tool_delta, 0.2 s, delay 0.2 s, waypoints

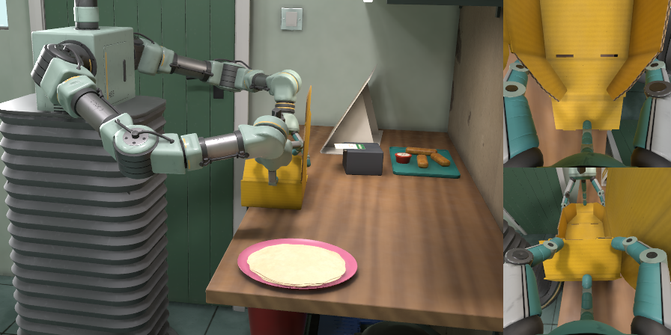R 70 429 1562, 12 46 88, 81 47 -35, 80, tips 0 -48 146, 43 24 146, -41 24 146. L 99 517 1845, -4 95 -32, -93 -16 -34, 142, tips 0 88 144, 76 -46 143, -75 -43 144. Base. Camera 558, 0 28 96, 100 -2 0

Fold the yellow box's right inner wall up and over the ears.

R494499499494491499509t500500500i499499501m489506500 L500499504500500500500t500503498i503501499m496498497 B500500500
